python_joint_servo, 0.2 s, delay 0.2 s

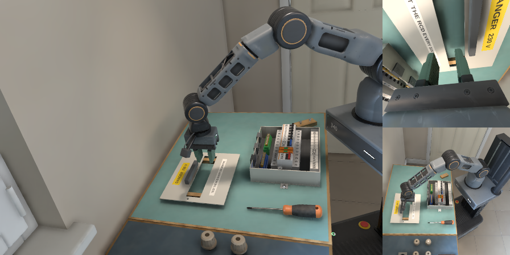R joints 9 56 74 -5 52 -66, 603 -100 83, -5 -6 -100, 86 -50 -1, 32. Torso joints 547. Base. Camera 739 797 703, -10 -87 -49, -97 20 -16
arm.servo_j([0.158, 0.970, 1.299, -0.088, 0.914, -1.147])
arm.gripper.move(0.032)
torso.move(0.547)
base.move(0.000, 0.000, 0.000)

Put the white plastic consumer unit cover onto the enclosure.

arm.servo_j([0.191, 1.164, 0.962, 0.004, 1.021, -1.248])
